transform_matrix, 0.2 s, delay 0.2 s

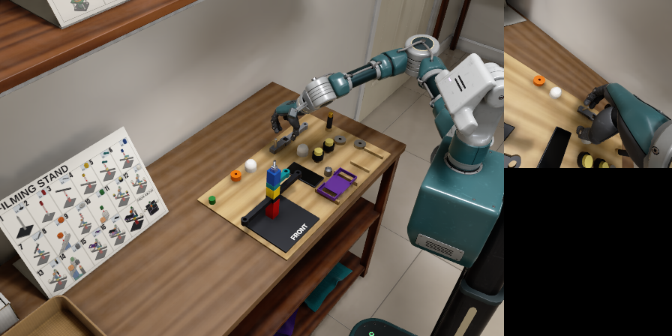R 574 -201 162, 0 0 -100, 98 -22 0, 45, tips 15 17 124, 23 77 125, 6 77 125, -10 40 66, -21 39 59. Base. Camera 53 933 1179, 36 -63 -69, -87 -50 1
matrix: 0.217 0.976 -0.005 0.574 0.976 -0.217 -0.005 -0.201 -0.006 -0.004 -1.000 0.162; gripper: 0.045; thumb: 0.015 0.017 0.124; index: 0.023 0.077 0.125; middle: 0.006 0.077 0.125; ring: -0.010 0.040 0.066; little: -0.021 0.039 0.059
base: 0.000 0.000 0.000

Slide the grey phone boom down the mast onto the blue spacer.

matrix: 0.209 0.978 -0.002 0.616 0.978 -0.209 -0.012 -0.294 -0.012 0.001 -1.000 0.105; thumb: 0.015 0.016 0.124; ring: -0.010 0.040 0.065
